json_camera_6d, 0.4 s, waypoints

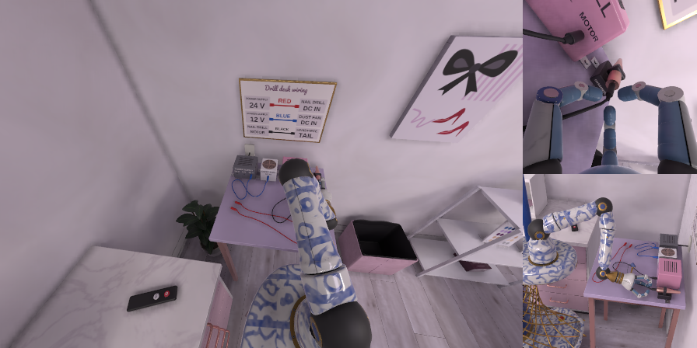R 303 59 916, 14 -52 84, 87 -35 -35, 24, tips 0 -20 133, 18 10 133, -17 10 132. Base. Head 4 46. Camera 743, 0 -70 -72
{"arm": {"position": [0.303, 0.059, 0.916], "rotation": [-0.477, -0.782, -0.401, 0.868, -0.347, -0.355], "gripper": 0.024, "thumb": [0.000, -0.020, 0.133], "index": [0.018, 0.010, 0.133], "middle": [-0.017, 0.010, 0.132]}, "base": [0.000, 0.000, 0.000], "head": [0.062, 0.799]}

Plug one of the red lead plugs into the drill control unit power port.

{"arm": {"position": [0.196, 0.073, 0.855], "rotation": [-0.583, -0.732, -0.353, 0.792, -0.609, -0.046], "gripper": 0.041, "thumb": [0.000, -0.028, 0.133], "index": [0.025, 0.014, 0.133], "middle": [-0.025, 0.014, 0.132]}, "base": [0.000, 0.000, 0.000], "head": [0.062, 0.799]}
